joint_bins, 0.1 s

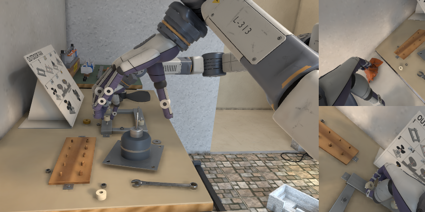R joints 66 46 -67 69 65 -53 14, 710 -333 48, 0 0 -100, 99 16 0, 9, tips 15 30 124, 15 63 125, 7 45 63, -10 42 56, -22 42 51. L joints 79 44 -56 111 58 -98 54, 567 187 258, 0 0 -100, -100 0 0, 96, tips 15 12 123, 21 -106 124, 4 -106 125, -13 -107 122, -28 -104 102. Torso joints 663. Base. Camera 534 639 414, -2 -95 -31, -100 0 6

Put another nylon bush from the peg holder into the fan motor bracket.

127 128 128 127 128 129 128 0 128 128 128 128 128 128 128 128 128 128 128 128 128 128 128 128 128 128 128 128 128 128 255 128 128 128 128 128 128 128 128 128 128 128 128 128 128 128 128 128 128 128
